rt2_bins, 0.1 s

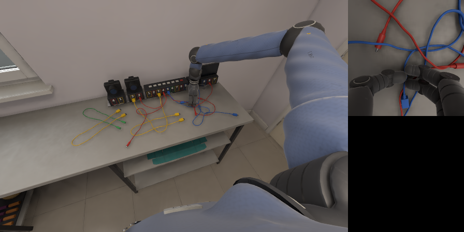R 795 -395 9, -1 -1 -100, -92 38 0, 0, tips 0 -10 159, 15 6 161, -15 9 160. Base. Head -19 49. Camera 132 -33 714, 62 -21 -76, -32 -95 0

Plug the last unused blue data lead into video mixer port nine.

0 127 128 133 128 128 128 255 128 128 128 128 128 128 128 128 128 128 128 128 128 128
